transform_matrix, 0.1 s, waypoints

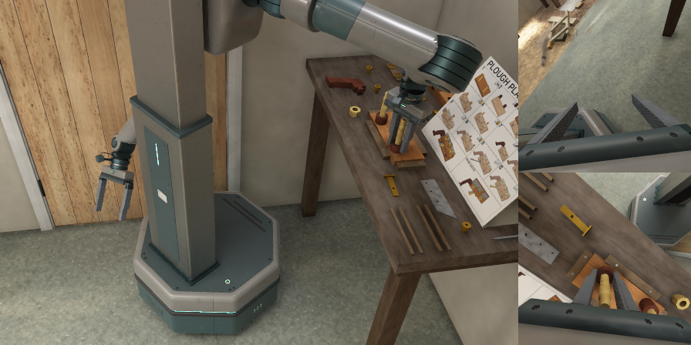R 342 -494 843, 0 0 -100, 8 100 0, 36. L -256 252 391, -56 -31 -77, -17 95 -26, 128. Base. Camera -848 -1064 1845, 53 51 -67, 71 -70 3
right matrix: -0.996 0.085 0.003 0.342 0.085 0.996 0.000 -0.494 -0.003 0.000 -1.000 0.843; gripper: 0.036
left matrix: -0.813 -0.171 -0.556 -0.256 0.011 0.951 -0.309 0.252 0.582 -0.257 -0.772 0.391; gripper: 0.128
base: 0.000 0.000 0.000

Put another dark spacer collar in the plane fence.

right matrix: -0.996 0.085 0.001 0.342 0.085 0.996 -0.005 -0.494 -0.001 -0.005 -1.000 0.840; gripper: 0.048
left matrix: -0.822 -0.167 -0.545 -0.256 0.009 0.952 -0.305 0.252 0.570 -0.256 -0.781 0.392
